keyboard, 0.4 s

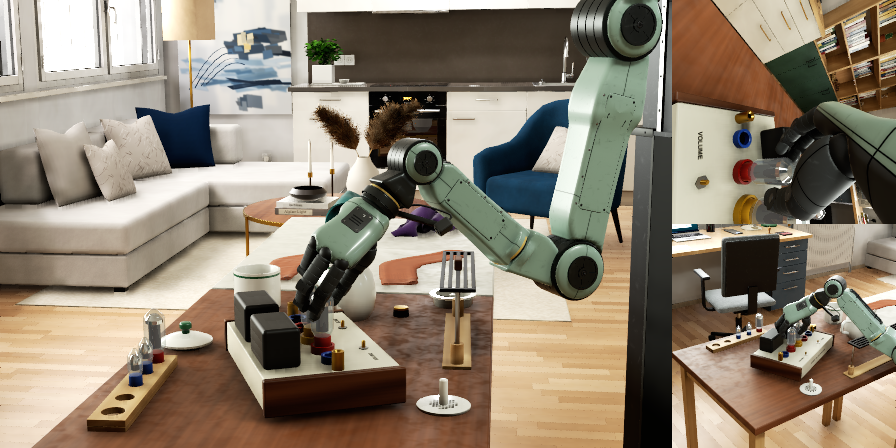R -25 406 1542, -41 87 26, -54 0 -84, 48, tips 19 22 149, 31 90 150, 8 89 150, -13 48 75. Base. Camera 548, 0 18 98, 100 1 0

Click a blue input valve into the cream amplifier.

> r19 x1 index 0 -1 0 ring 0 0 2
